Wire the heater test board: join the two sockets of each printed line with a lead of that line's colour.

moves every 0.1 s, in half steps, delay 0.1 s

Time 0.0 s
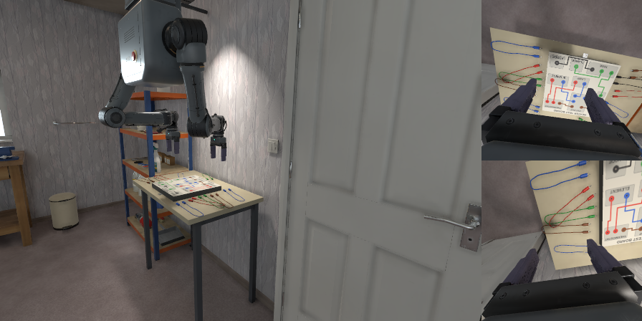C512 R466571597500600500436500577094e455517507 L394566619500600500436500577094e342510547

hold
R500504500 L500504500
R500516500e500516500 L500516500e500516500
R500532500e500534500 L500532500e500534500
R500544500e500542500 L500544500e502542498
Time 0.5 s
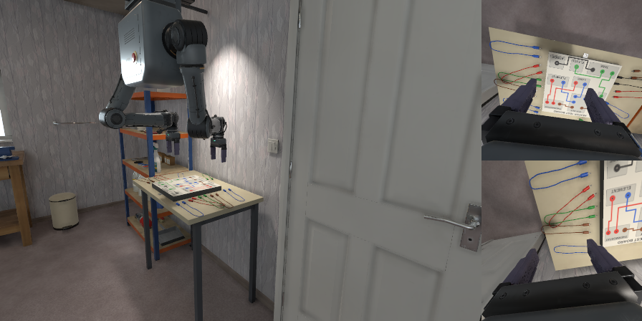C512 R467574597500600500436500577094e455518507 L395568619500600500436500577094e343512547

R500550500e500540500 L500550500e504542496
R500546500e500540500 L500548500e504540498
R500538500e500540500 L500540500e500540500
R500540500e500540500 L500538500e500540500
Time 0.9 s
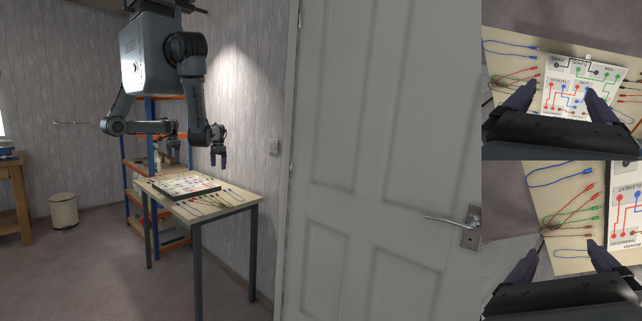C512 R466584597500600500436500577094e455527507 L395579619500600500436500577094e344521546

R500540500e500540500 L500538500e498540500
R500538500e500540500 L498538500e498540500
R500532500e500540500 L500532500e496540504
R500520500e500532500 L500520500e491532505
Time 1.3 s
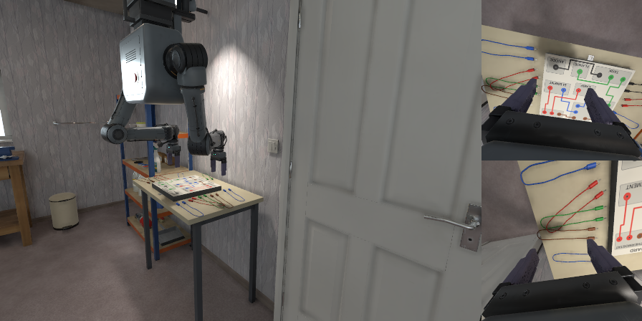C512 R466593597500600500436500577094e455536507 L394588619500600500436500577094e343530546

hold
hold
hold
hold
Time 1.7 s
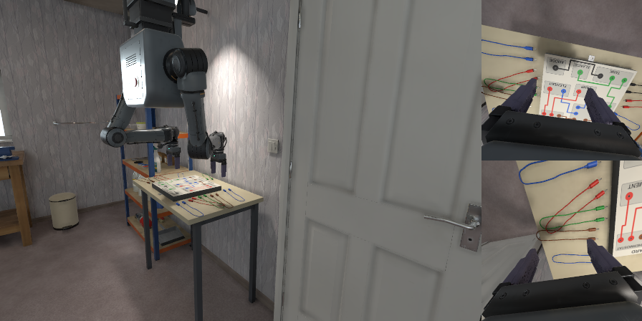C512 R466595597500600500436500577094e455540507 L394589619500600500436500577094e342534547

hold
R509518493500488500460
R520536484500474500460
R524542480500466500460
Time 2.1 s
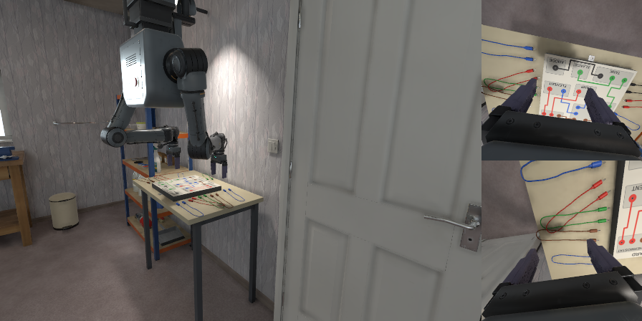C512 R468597596500600500431500572094e455540506 L394589619500600500436500577094e342534547

R524542482500462500500
R526542482500458500460
R526542482500460500460
R526544480500468500472
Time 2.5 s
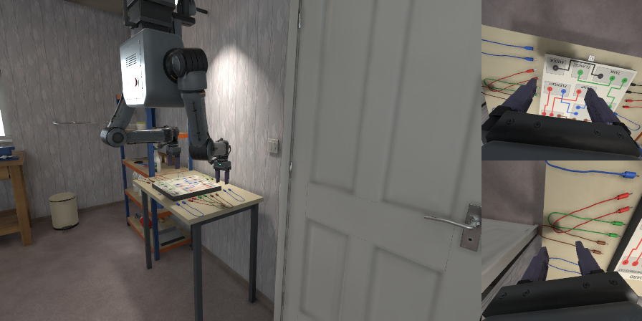C512 R473607592500600500412500548046e457541504 L394589619500600500436500577094e342534547

R522540482500476500500
R513524489500486500500
hold
hold
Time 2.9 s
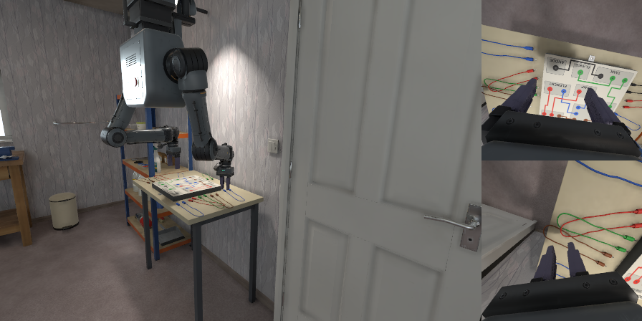C512 R477614589500600500406500534025e460541502 L395589619500600500436500577094e342534547

hold
hold
R499532494
R497566488
R497580486
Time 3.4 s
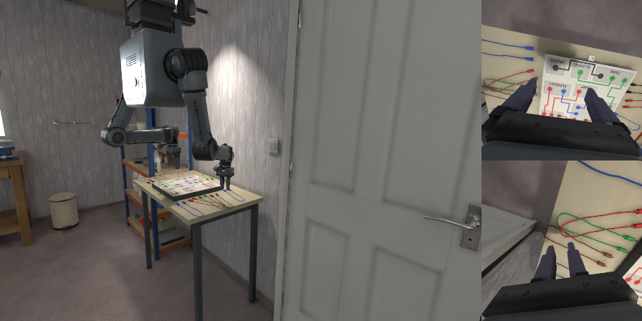C512 R477617588500600500406500534025e461541502 L394589619500600500436500577094e342534547

R497578494
R498562498
R500544500
R500530498
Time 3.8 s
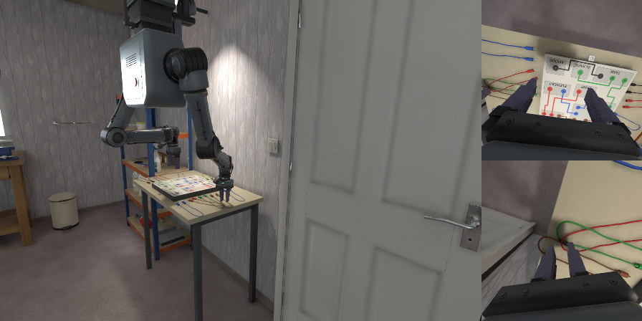C512 R477632586500600499406500534025e464539506 L394589619500600500436500577094e342534547

R500520500
R500510500
hold
R500500500
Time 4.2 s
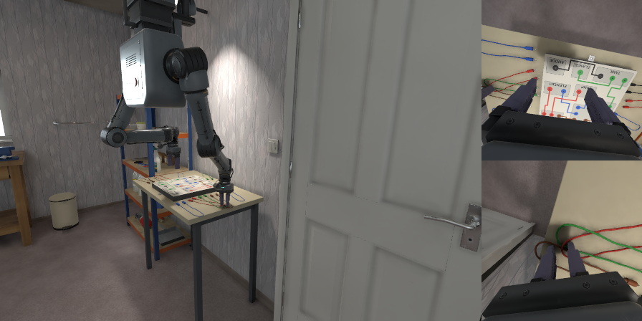C512 R477638586500600500406500534025e464538509 L394589619500600500436500577094e342534547

hold
hold
R500500500500500500475
hold
hold
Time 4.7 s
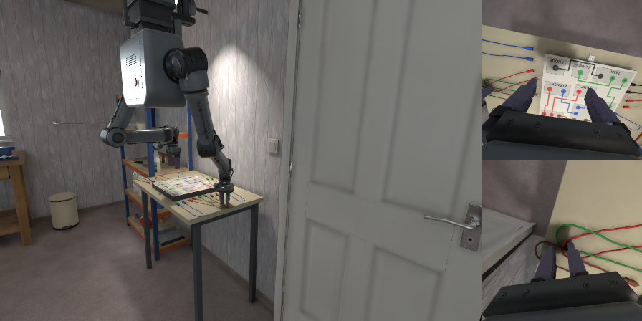C512 R477638586500600500406500534025e464538509 L394589619500600500436500577094e342534547

hold
hold
hold
hold
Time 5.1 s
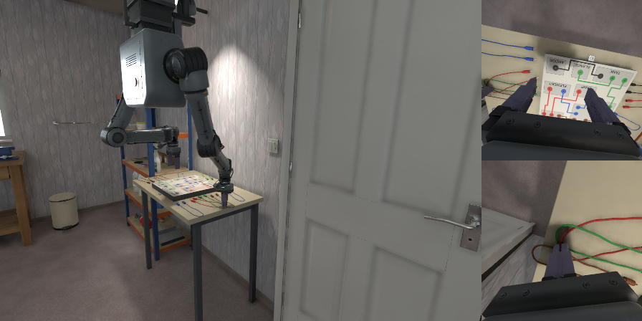C512 R477638586500600500406500534002e464538509 L394589619500600500436500577094e342534547

hold
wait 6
R502498498
R508492497
R515488495
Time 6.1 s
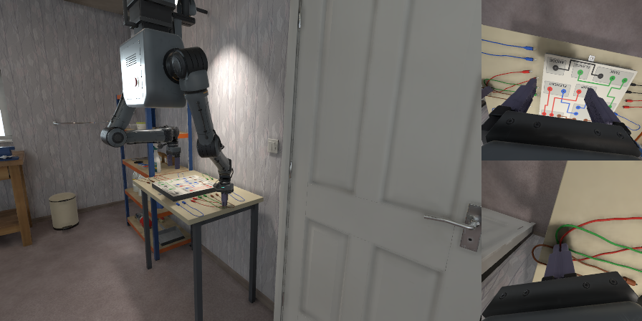C512 R477638586500600500406500534002e464539509 L394589619500600500436500577094e342534547

R521486494
R519490492
R511496495
hold
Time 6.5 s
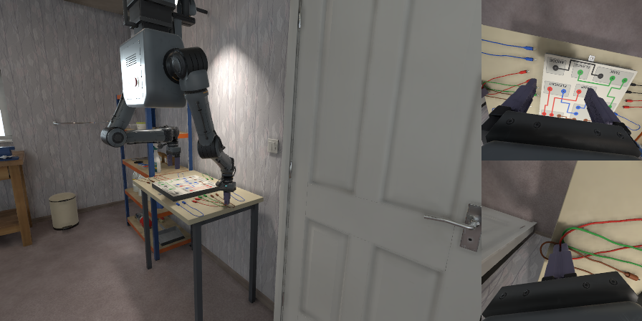C512 R481635585500600500406500534002e465539506 L394589619500600500436500577094e342534547

hold
hold
hold
R521500492
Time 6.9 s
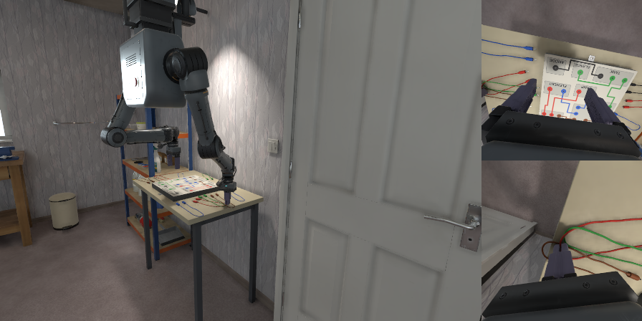C512 R481635585500600500406500534002e466539506 L394589619500600500436500577094e342534547

R542498484
R552498481
R550500483
R548500483
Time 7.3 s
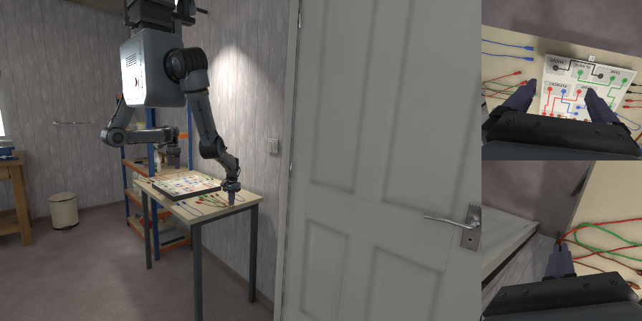C512 R488635582500600500406500534002e468539504 L395589619500600500436500577094e342534547

R550498483
R552500481
R550500481
R548500481
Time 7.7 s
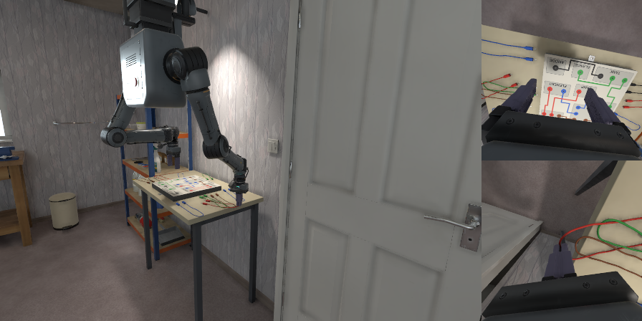C512 R500635578500600500406500534002e473538503 L394589619500600500436500577094e343534547

R548498483
R550498483
R550500481
R550500481
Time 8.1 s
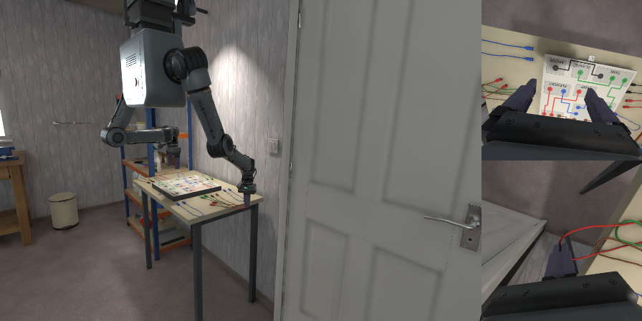C512 R509634574500600500406500534002e477537503 L394589619500600500436500577094e343534547

R546500482
R527498491
hold
hold
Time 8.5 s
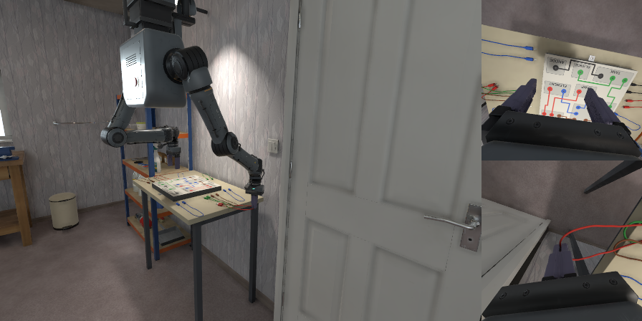C512 R520634570500600500406500534002e482535503 L395589619500600500436500577094e343534547

hold
hold
R496474498
R492446495
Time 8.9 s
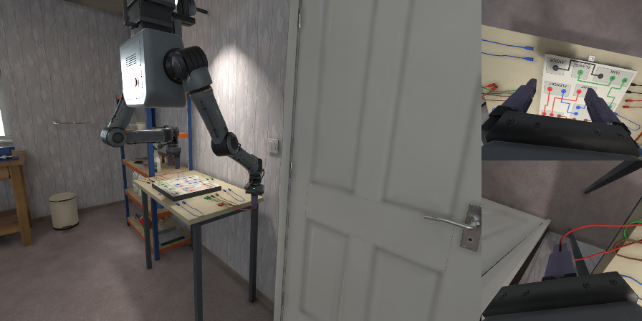C512 R520634571500600500406500534002e482536503 L394589619500600500436500577094e342534547

R488434495
R486432499
R482432502504500498500
R478432504508500497500
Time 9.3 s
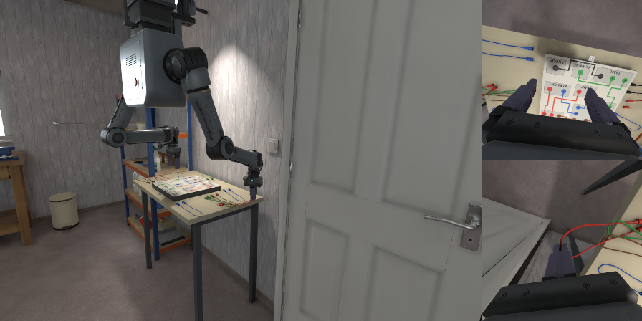C512 R517623570500600500406500534002e476539497 L394589618500600500436500577094e343534547

R473434505510500497500
R471436511513500495500
R464440515515500495500
R458442514517500496500
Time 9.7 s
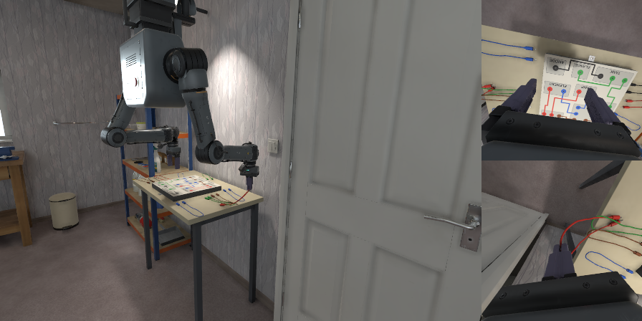C512 R512608571503600507406500534002e466542492 L394589619500600500436500577094e343534547

R456446516519500494500
R454450520517500494500
R450454519515500493500
R446456521515500495500
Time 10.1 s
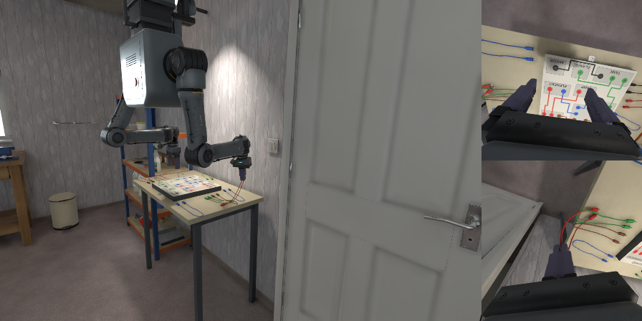C512 R503595574507598520406500534002e456544487 L394589619500600500436500577094e342534547

R444460519512500497500
R444464521510500497500
R445466523
R450472519504500498500
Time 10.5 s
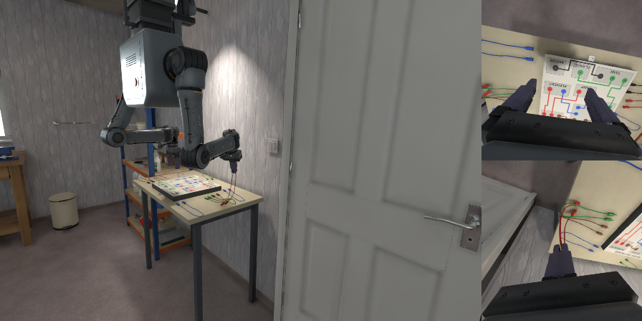C512 R489584579511595530406500535002e455544481 L394589619500600500436500577094e342534547

R469484513
hold
hold
hold
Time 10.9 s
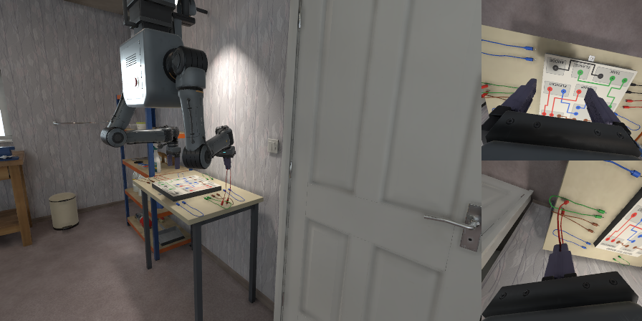C512 R482580582512594532406500535002e456544480 L394589619500600500436500577094e342534547

R500500500
hold
hold
R511486513
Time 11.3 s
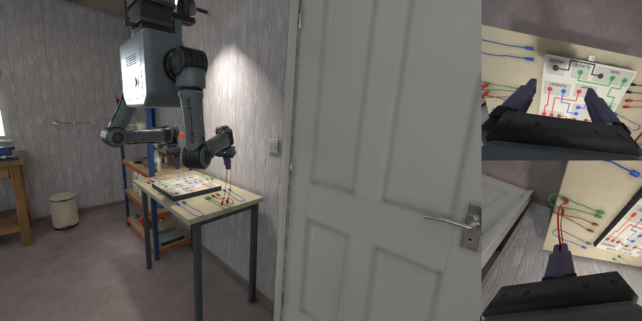C512 R482580582512594532406500535002e456544480 L394589619500600500436500577094e342534547

R523474528
R528468537
R529470535
R518480522
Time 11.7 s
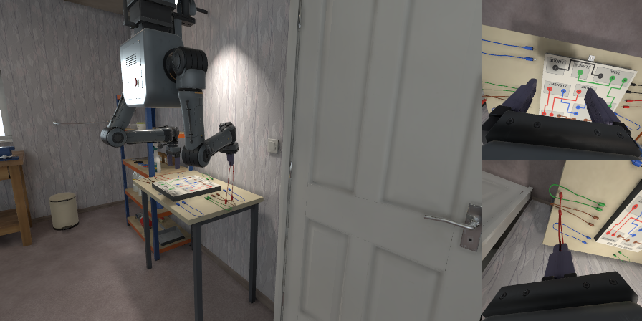C512 R487575588512594532406500534002e454544488 L394589619500600500436500577094e342534547

hold
hold
hold
hold
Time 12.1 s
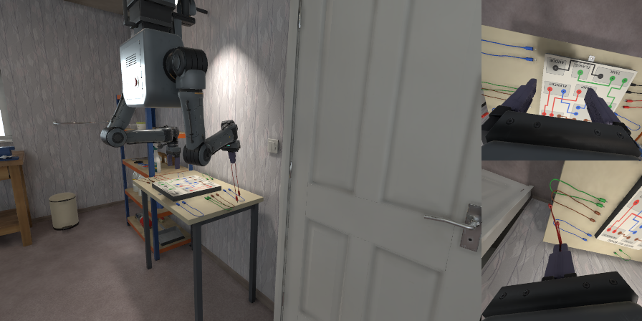C512 R489573590512594532406500534002e454544492 L394589618500600500436500577094e342534547

R500500500
hold
hold
hold
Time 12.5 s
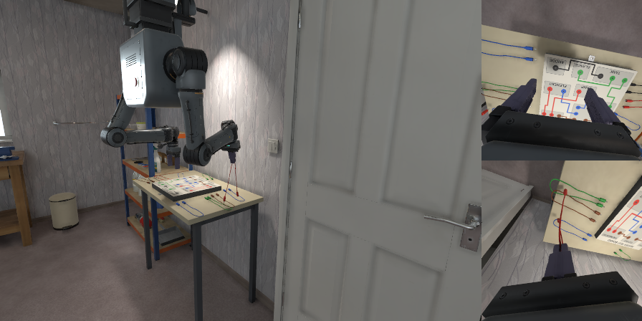C512 R489573590512594532406500534002e454544492 L394589619500600500436500577094e342534547

hold
hold
hold
hold
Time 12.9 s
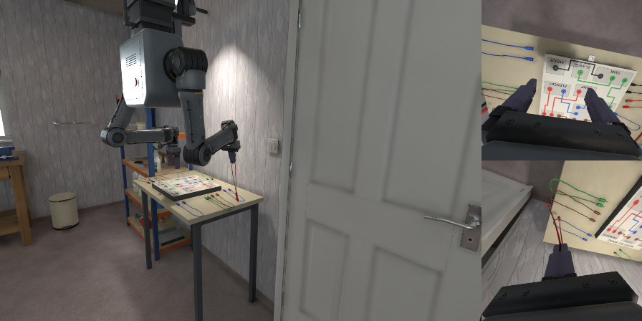C512 R489573590512594532406500535002e454544492 L394589619500600500436500577094e342534547

hold
hold
hold
hold
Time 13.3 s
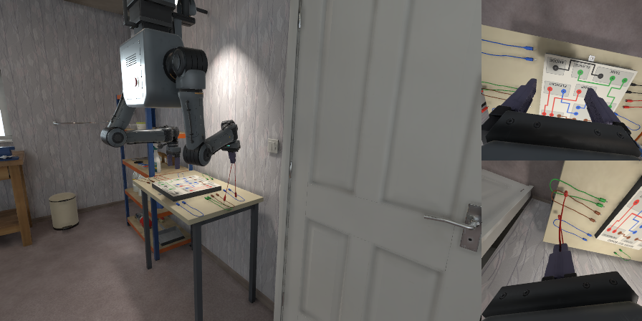C512 R489573590512594532406500535002e454544492 L394589619500600500436500577094e342534547

hold
hold
hold
hold
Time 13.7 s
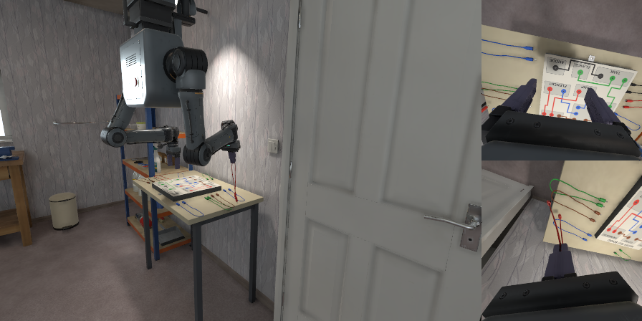C512 R489573590512594532406500535002e454544492 L394589619500600500436500577094e342534547

hold
hold
hold
hold
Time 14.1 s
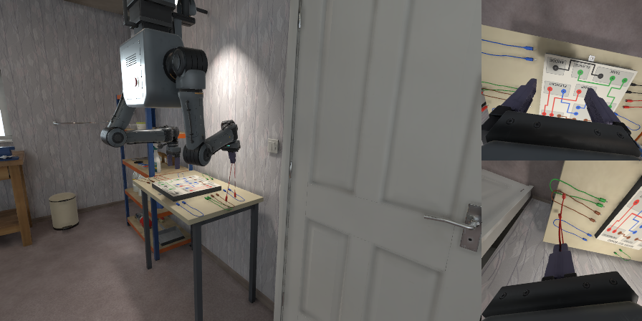C512 R489573590512594532406500535002e454544492 L394589619500600500436500577094e342534547

hold
hold
hold
hold
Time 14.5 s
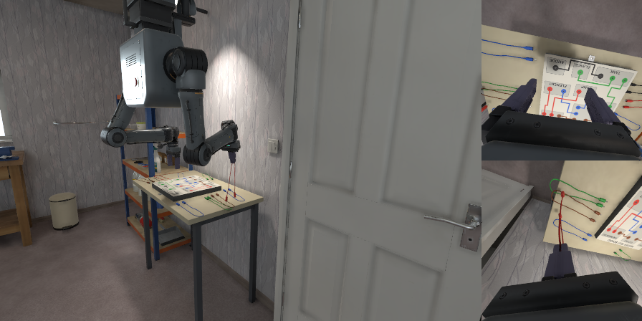C512 R489573590512594532406500535002e454544492 L394589619500600500436500577094e342534547

hold
hold
hold
hold
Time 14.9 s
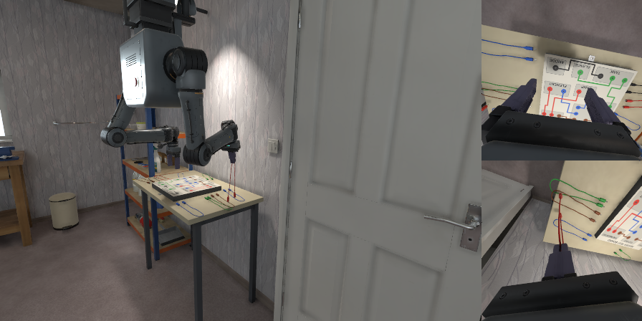C512 R489573590512594532406500535002e454544492 L394589619500600500436500577094e342534547

hold
hold
hold
hold
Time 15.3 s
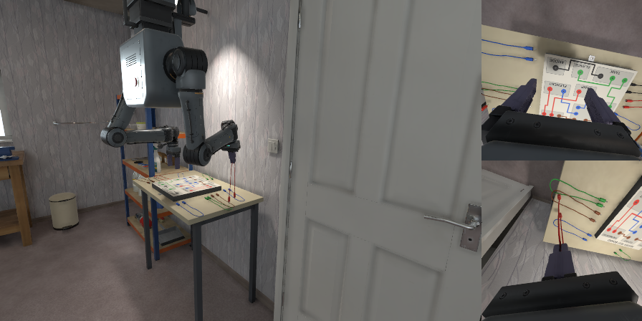C512 R489573590512594532406500535002e454544492 L394589619500600500436500577094e342534547

hold
hold
hold
hold
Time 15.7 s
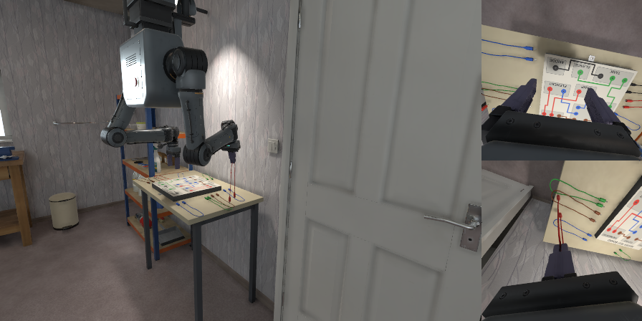C512 R489573590512594532406500535002e454544492 L394589619500600500436500577094e342534547

hold
hold
hold
hold
hold
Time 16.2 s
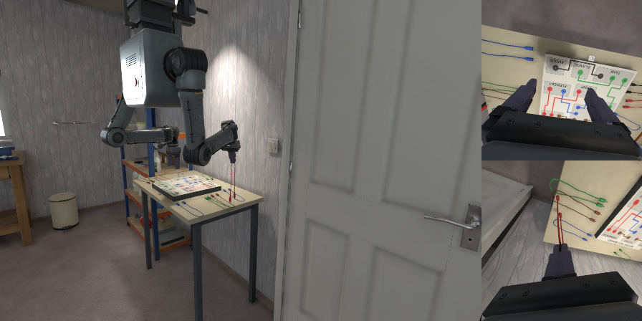C512 R489573590512594532406500535002e454544492 L394589619500600500436500577094e342534547

R477496506500502502500
R453494511500504504500
R440494514500508504500
R436492516499510506500
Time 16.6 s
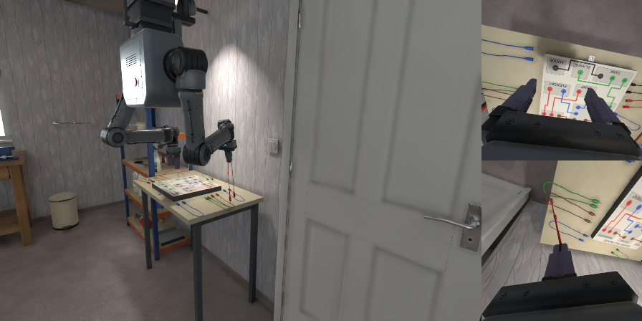C512 R482573592511594532407499537002e454544492 L394589619500600500436500577094e342534547

R428492519501510508500
R420492520501514510500
R418494520501516512500
R419494522501518514500
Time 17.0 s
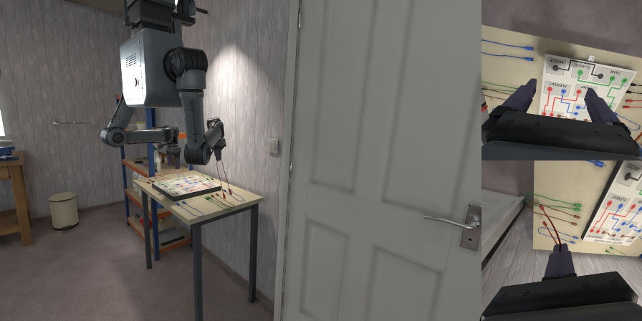C512 R467571595509595531411494545002e454543493 L394589619500600500436500577094e342534547

R420496520502522516500
R420498520502524516500
R422502520504524517500
R428504519504524517500
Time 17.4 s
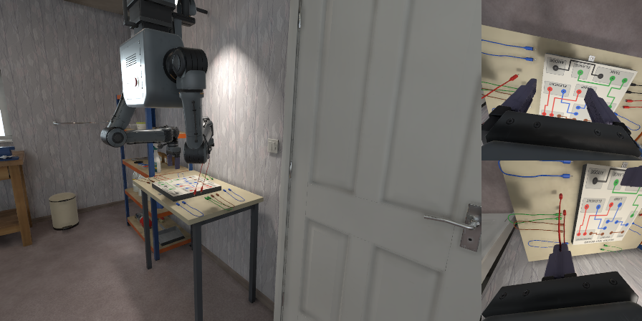C512 R449570600503595531421483558002e452543497 L394589619500600500436500577094e342534547

R436506516506524517500
R442510514508526517500
R453514511508526517500
R465518507509524515500
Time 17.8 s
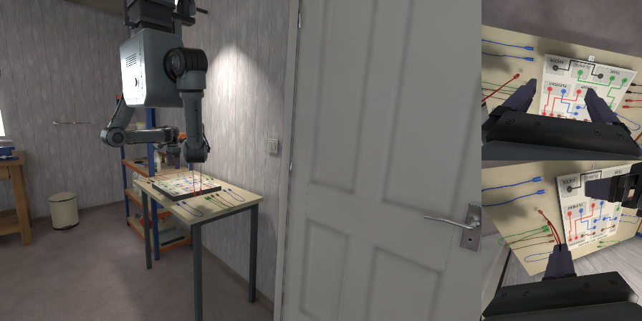C512 R434572604498593535436471572002e451543498 L394589619500600500436500577094e342534547

R482524500507516511500
R496528496503508506500
R505530490502504504500
R514530483
